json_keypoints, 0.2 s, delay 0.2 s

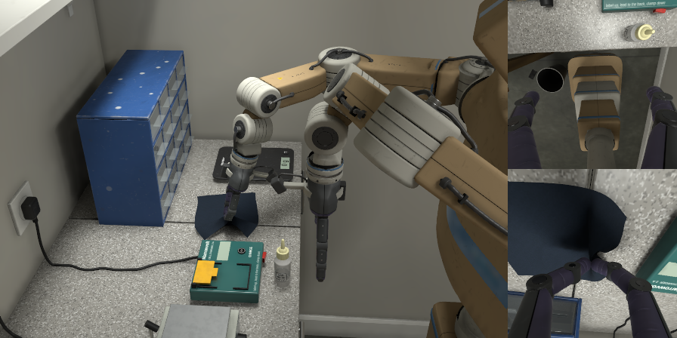R 552 -255 45, 27 4 -96, -15 99 0, 0, tips 0 -10 145, 0 6 144. L 346 15 192, 0 0 -100, 0 -100 0, 126, tips 0 75 146, 0 -74 147. Camera 392 769 836, 8 -84 -54, -100 -8 -2
{"right": {"points": [519.6, -260.3, 160.0, 553.4, -265.1, 44.5, 550.3, -245.3, 44.5], "thumb": [0.0, -9.6, 144.8], "index": [0.0, 5.8, 144.4]}, "left": {"points": [346.6, 14.6, 312.4, 346.3, -58.2, 192.3, 346.4, 87.9, 192.6], "thumb": [0.0, 74.6, 146.0], "index": [0.0, -74.0, 146.5]}}

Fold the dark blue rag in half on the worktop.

{"right": {"points": [522.8, -282.2, 174.9, 556.0, -279.2, 59.2, 553.0, -259.5, 60.6], "thumb": [0.0, 3.4, 138.7], "index": [0.0, -11.1, 135.9]}, "left": {"points": [346.4, 14.7, 312.3, 346.3, -58.2, 192.3, 346.4, 87.9, 192.4]}}
